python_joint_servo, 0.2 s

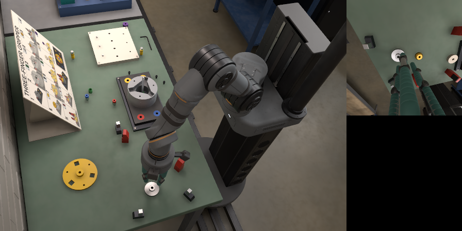R joints -50 33 34 123 -8 28 -19, 461 208 65, -1 -1 -100, 49 -87 1, 38. Torso joints 805. Base. Camera 679 626 1138, -28 -49 -82, -93 33 12
arm.servo_j([-0.872, 0.580, 0.593, 2.140, -0.139, 0.483, -0.332])
arm.gripper.move(0.038)
torso.move(0.805)
base.move(0.000, 0.000, 0.000)

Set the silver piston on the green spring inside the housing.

arm.servo_j([-0.890, 0.565, 0.663, 2.104, -0.103, 0.428, -0.307])
